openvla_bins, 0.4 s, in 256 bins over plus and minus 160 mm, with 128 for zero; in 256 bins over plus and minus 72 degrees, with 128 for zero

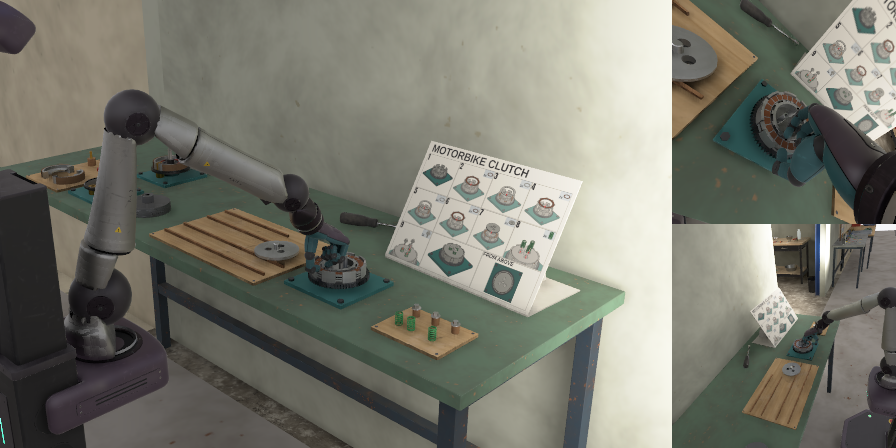R -28 104 1812, -3 94 34, 71 -22 67, 9, tips 17 30 106, 18 62 107, 7 44 63, -10 43 56, -22 42 51. Base. Camera 787, 0 -93 -36

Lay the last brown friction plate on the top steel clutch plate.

128 124 127 128 128 128 33 128 128 128 127 129 128 128 128 128 128 128 128 128 128 128 128 128 128
